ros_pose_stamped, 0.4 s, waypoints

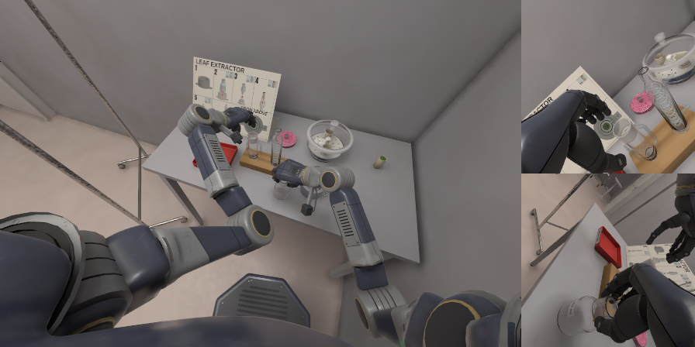R 487 -20 99, 31 8 -95, 32 93 19, 28, tips 15 24 124, 21 65 126, 4 67 126, -12 60 122, -28 62 109. L 613 135 203, 27 -15 -95, -84 44 -30, 64, tips 15 -8 125, 21 -86 125, 4 -86 125, -12 -87 122, -27 -89 109. Base. Camera 104 10 705, 56 8 -83, 14 -99 0
right_pose: {position: {x: 0.4874, y: -0.0200, z: 0.0991}, orientation: {x: 0.174, y: 0.971, z: 0.069, w: 0.149}}
right_gripper: {position: 0.0276}
right_thumb: {thumb_x: 0.0149, thumb_y: 0.0236, thumb_z: 0.1244}
right_index: {index_x: 0.0212, index_y: 0.0653, index_z: 0.1258}
right_middle: {middle_x: 0.0037, middle_y: 0.0672, middle_z: 0.1255}
right_ring: {ring_x: -0.0124, ring_y: 0.0596, ring_z: 0.1218}
right_little: {little_x: -0.0275, little_y: 0.0616, little_z: 0.1095}
left_pose: {position: {x: 0.6125, y: 0.1352, z: 0.2028}, orientation: {x: -0.510, y: 0.846, z: -0.133, w: 0.077}}
left_gripper: {position: 0.0637}
left_thumb: {thumb_x: 0.0151, thumb_y: -0.0077, thumb_z: 0.1245}
left_index: {index_x: 0.0209, index_y: -0.0863, index_z: 0.1253}
left_middle: {middle_x: 0.0041, middle_y: -0.0865, middle_z: 0.1254}
left_ring: {ring_x: -0.0124, ring_y: -0.0869, ring_z: 0.1216}
left_little: {little_x: -0.0273, little_y: -0.0887, little_z: 0.1093}
base: {forward: 0.0000, left: 0.0000, turn_left: 0.000}

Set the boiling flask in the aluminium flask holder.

right_pose: {position: {x: 0.4891, y: -0.0244, z: 0.1277}, orientation: {x: 0.174, y: 0.971, z: 0.069, w: 0.150}}
right_gripper: {position: 0.0131}
right_thumb: {thumb_x: 0.0170, thumb_y: 0.0435, thumb_z: 0.1193}
right_index: {index_x: 0.0205, index_y: 0.0515, index_z: 0.1218}
right_middle: {middle_x: 0.0041, middle_y: 0.0614, middle_z: 0.1238}
right_ring: {ring_x: -0.0124, ring_y: 0.0595, ring_z: 0.1218}
right_little: {little_x: -0.0274, little_y: 0.0620, little_z: 0.1094}
left_pose: {position: {x: 0.6388, y: 0.1172, z: 0.1961}, orientation: {x: -0.468, y: 0.867, z: -0.152, w: 0.083}}
left_gripper: {position: 0.0642}
left_thumb: {thumb_x: 0.0152, thumb_y: -0.0073, thumb_z: 0.1245}
left_index: {index_x: 0.0209, index_y: -0.0867, index_z: 0.1253}
left_middle: {middle_x: 0.0041, middle_y: -0.0863, middle_z: 0.1254}
left_ring: {ring_x: -0.0125, ring_y: -0.0864, ring_z: 0.1216}
left_little: {little_x: -0.0270, little_y: -0.0893, little_z: 0.1089}
